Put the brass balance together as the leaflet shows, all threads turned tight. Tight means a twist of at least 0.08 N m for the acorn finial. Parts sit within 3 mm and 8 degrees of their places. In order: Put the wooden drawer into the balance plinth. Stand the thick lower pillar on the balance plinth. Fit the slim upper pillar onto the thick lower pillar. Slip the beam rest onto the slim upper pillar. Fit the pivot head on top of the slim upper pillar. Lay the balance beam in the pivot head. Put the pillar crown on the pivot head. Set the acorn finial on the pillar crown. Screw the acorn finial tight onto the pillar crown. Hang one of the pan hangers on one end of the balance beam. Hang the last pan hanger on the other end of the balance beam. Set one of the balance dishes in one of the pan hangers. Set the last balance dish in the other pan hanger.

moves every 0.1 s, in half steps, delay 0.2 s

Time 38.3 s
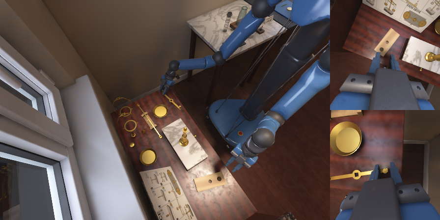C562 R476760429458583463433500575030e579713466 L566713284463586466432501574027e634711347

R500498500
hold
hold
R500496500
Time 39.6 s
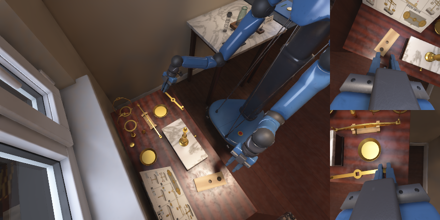C562 R481739418458583464434500575011e578712462 L566713284463586466432501574027e634711347

R526418413
R526416413
R526418413499502498500
R528418412499504498500
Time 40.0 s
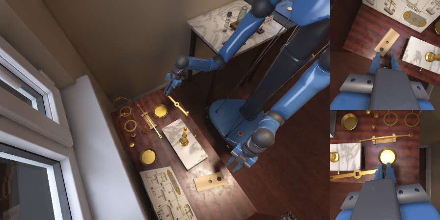C562 R487719396458583464436500576011e575709452 L566713284463586466432501574027e634711347

R530418412497504499500
R530420412
R529422410497504499500
R524426408497508497500
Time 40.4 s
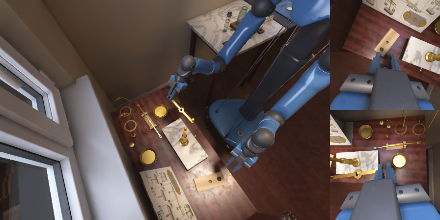C562 R494701376457583465438501578011e571700438 L566714284463586466432501574027e634711347

R519432406497512497500
R514452410497514499500
R510476425498512501500
R504506456498506501500
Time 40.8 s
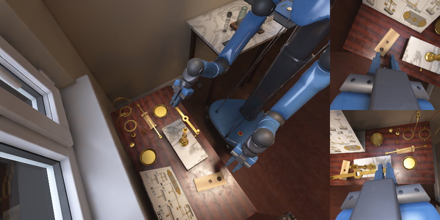C562 R498686356456583467444503583011e568687423 L566713284463586466432501574027e634711347

R502526486497502499500
R501522502
R499506503
hold
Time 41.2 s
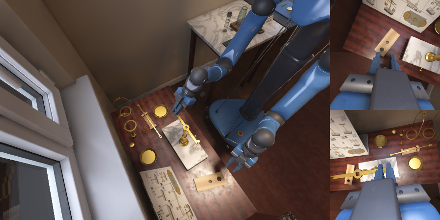C562 R500688347454583469448503585011e570682417 L566714284463586466432501574027e634711347

hold
hold
hold
R499500503498498501500
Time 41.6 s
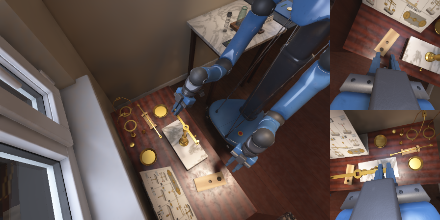C562 R499688347454583468448503585011e570682417 L566714284463586466432501574027e634711347

R496500502
R496506502
R500514500
R502522499
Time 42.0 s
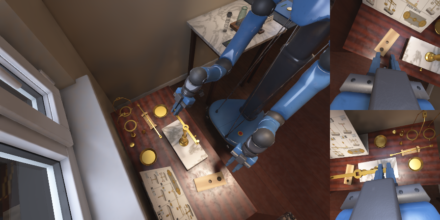C562 R499688347454583468447503585011e570683417 L566714284463586466432501574027e634711347

R502524499
R501526502
R501524502
R501516502
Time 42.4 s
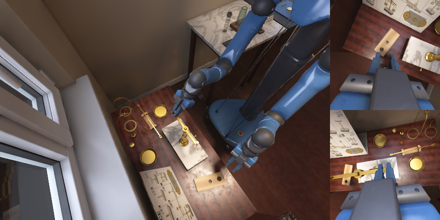C562 R499694347454583468447503585011e571685418 L566714284463586466432501574027e634711347

hold
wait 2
R500500500500500500525
hold
hold
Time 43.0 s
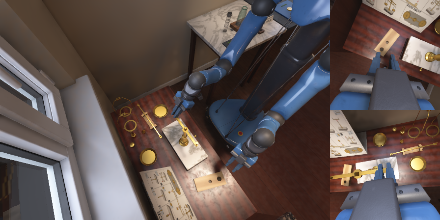C562 R499696348454583467447504585011e572687420 L566713284463586466432501574027e634711347

hold
hold
hold
R505488502
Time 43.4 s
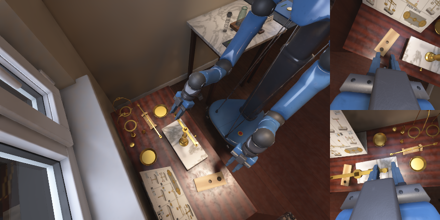C562 R499697348454583467447504585036e572687420 L566714284463586466432501574027e634711347

R513470509
R522464523503498501500
R531470543503494501500
R519504557503492501500
